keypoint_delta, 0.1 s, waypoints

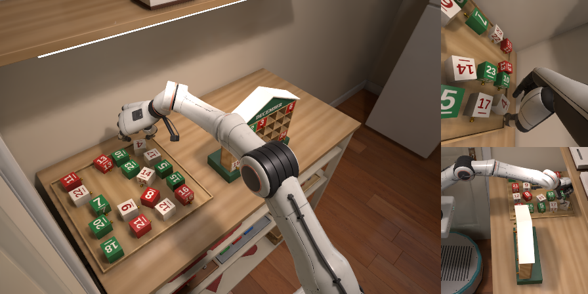R -264 772 808, -12 88 45, -97 -1 -24, 31, tips 22 30 176, 22 103 178, 9 62 105, -14 57 94, -30 55 84. Base. Camera 852, 4 71 71, 100 -6 0

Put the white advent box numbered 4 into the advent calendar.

R499509508495500498503500500t500500500i500500500m500500500r500500500l500500499 B500500500
